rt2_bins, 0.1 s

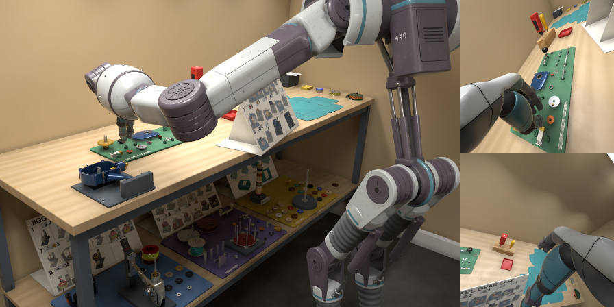R 597 68 567, 0 0 -100, 100 0 0, 119, tips 21 -14 152, 30 130 154, 6 130 155. L 517 682 74, -1 -3 -100, -90 44 0, 10, tips 22 -42 152, 34 -73 154, 9 -72 154. Base. Camera -923 989 584, 83 -42 -37, -44 -90 3

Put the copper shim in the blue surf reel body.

0 128 128 128 128 128 128 0 128 128 128 128 128 128 128 128 128 128 129 128 128 128 128 236 128 128 128 128 128 128 128 130 128 128 128 128
